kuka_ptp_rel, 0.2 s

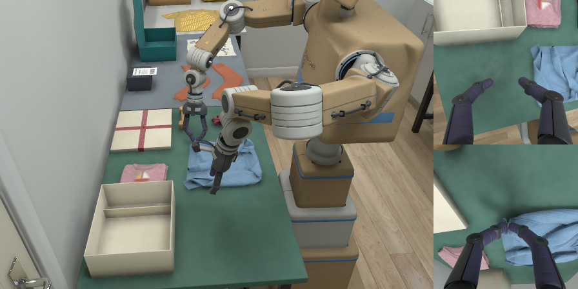R joints 88 11 -124 68 -43 14 -16, 467 -122 843, 5 25 -97, -98 18 0, 0, tips 0 -5 146, 0 12 146. L joints 110 45 -122 120 -54 -8 -110, 400 251 962, 26 -17 -95, -4 -99 16, 45, tips 0 31 146, 0 -31 147. Torso joints 555. Base. Camera 393 1047 1694, -1 -80 -60, -100 2 -1

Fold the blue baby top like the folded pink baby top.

R: PTP_REL {A1 -0.34, A2 -1.93, A3 0.50, A4 -1.26, A5 -0.52, A6 -0.01, A7 0.79}
R: GRIP(0.0)
L: GRIP(45.3)
